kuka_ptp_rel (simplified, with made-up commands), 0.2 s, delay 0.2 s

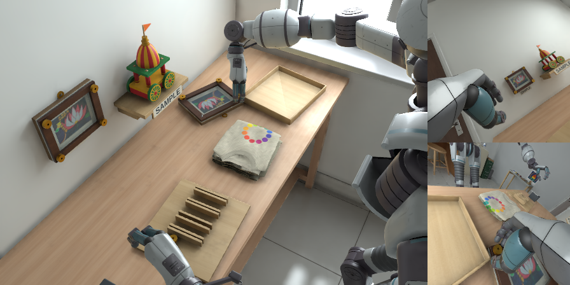R joints 90 45 -82 58 117 -87 -110, 748 -372 51, 0 0 -100, -45 89 0, 35, tips 22 30 153, 33 86 155, 9 86 154. L joints 122 113 -130 129 -81 -20 150, 533 472 247, 75 -15 -64, -63 13 -77, 24, tips 21 -35 153, 30 -80 155, 6 -80 155. Torso joints 489. Base. Camera 115 820 1112, 38 -60 -71, -85 -53 -1

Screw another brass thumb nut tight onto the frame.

R: PTP_REL {A1 -0.09, A2 0.22, A3 0.24, A4 0.08, A5 0.33, A6 0.11, A7 0.07}
R: GRIP(15.2)
R: SET_thumb({thumb_x 0.0, thumb_y 3.3, thumb_z 0.0})
R: SET_index({index_x 0.0, index_y -3.6, index_z 0.0})
R: SET_middle({middle_x 0.0, middle_y -3.7, middle_z -0.2})
L: PTP_REL {A1 0.00, A2 0.09, A3 0.01, A4 0.03, A5 -0.15, A6 0.02, A7 0.12}
L: GRIP(24.3)
